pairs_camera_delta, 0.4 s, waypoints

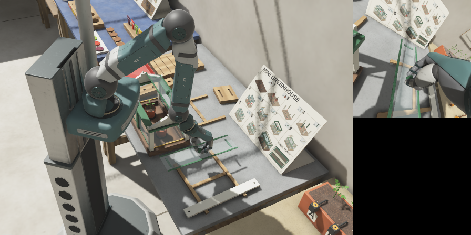R 96 131 1523, -11 73 67, 99 7 9, 8, tips 15 36 124, 21 58 125, 4 58 126. Base. Camera 1233, 5 -73 -68

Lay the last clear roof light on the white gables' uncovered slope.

position x=+54 y=-11 z=-145 rotation rx=-5.9 ry=+7.0 rz=-0.2 grip=-8 thumb thumb_x=+0 thumb_y=+11 thumb_z=-4 index index_x=-1 index_y=-7 index_z=-2 middle middle_x=+0 middle_y=-5 middle_z=-2 | base forward=+0 left=+0 turn_left=+0.0
